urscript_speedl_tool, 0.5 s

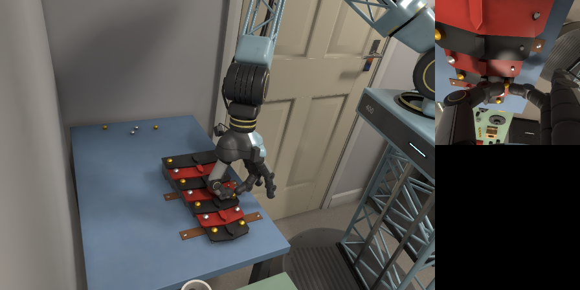R 101 513 583, 3 99 -16, 86 5 50, 6, tips 0 -17 158, 30 101 174, 0 12 160, -30 94 176. Camera 555, 6 54 84, 99 -11 0

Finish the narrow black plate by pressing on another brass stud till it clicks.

speedl(in_tool([0.001, 0.000, 0.006, 0.00, 0.00, 0.00]), a=5)
rq_move(255)
set_thumb([0.000, 0.006, -0.003])
set_index([0.000, 0.000, 0.000])
set_middle([0.000, -0.007, -0.005])
set_ring([0.000, 0.003, -0.001])
